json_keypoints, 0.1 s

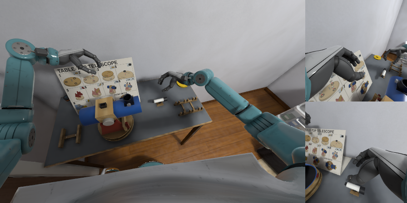R 537 -116 187, -8 67 -74, 99 14 2, 40, tips 15 19 124, 24 74 125, 6 75 125. L 572 200 318, -21 -65 -73, -92 39 -9, 30, tips 15 -24 124, 24 -69 125, 6 -69 125. Base. Camera 129 -9 655, 55 -7 -83, -13 -99 0
{"right": {"points": [546.4, -196.8, 276.0, 507.2, -120.7, 186.7, 567.0, -112.1, 188.2], "thumb": [15.0, 19.0, 124.2], "index": [23.9, 73.9, 125.1], "middle": [6.1, 74.8, 124.8]}, "left": {"points": [597.2, 278.5, 405.1, 549.2, 209.7, 315.7, 595.3, 190.3, 319.9], "thumb": [15.2, -24.1, 124.1], "index": [23.6, -69.1, 125.3], "middle": [6.3, -69.3, 125.1]}, "base": [0.0, 0.0, 0.000]}

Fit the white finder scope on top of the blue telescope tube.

{"right": {"points": [547.1, -195.9, 275.7, 507.7, -120.0, 186.2, 568.0, -111.4, 187.6], "thumb": [14.9, 18.5, 124.2], "middle": [6.1, 74.7, 124.8]}, "left": {"points": [590.0, 345.6, 397.0, 543.2, 269.0, 313.4, 590.2, 251.2, 318.7], "thumb": [15.2, -23.8, 124.2], "index": [23.6, -69.3, 125.4], "middle": [6.3, -69.5, 125.2]}, "base": [0.0, 0.0, 0.001]}
